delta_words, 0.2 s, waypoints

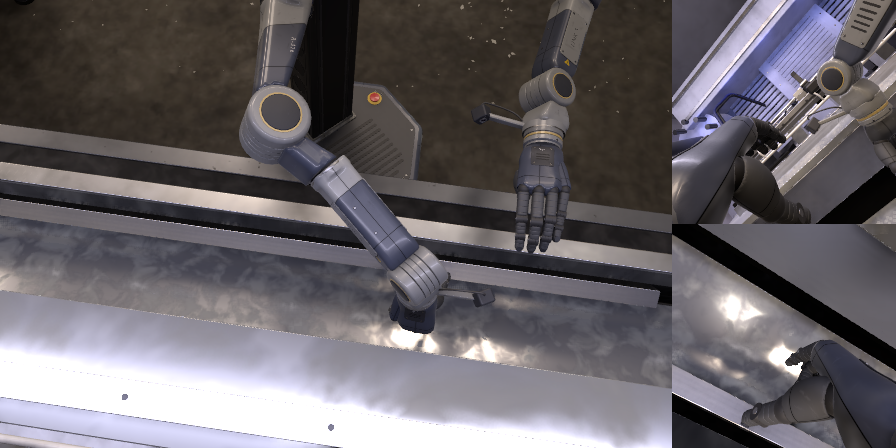R 180 1072 265, 25 78 58, -11 62 -78, 51, tips 40 8 126, 17 101 125, 6 47 80, -11 44 75, -25 42 71. L 302 886 321, -5 62 -78, 24 77 59, 84, tips 15 3 125, 21 -96 126, 4 -96 125, -12 -97 122, -28 -96 107. Camera 1988, 1 94 35, 100 -1 0

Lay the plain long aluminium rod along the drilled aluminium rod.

R right 0 open 20t476480497i499504498m500498495r501497492l504497489 L right 0t500500500i500500500m500500500r500500500l500499500
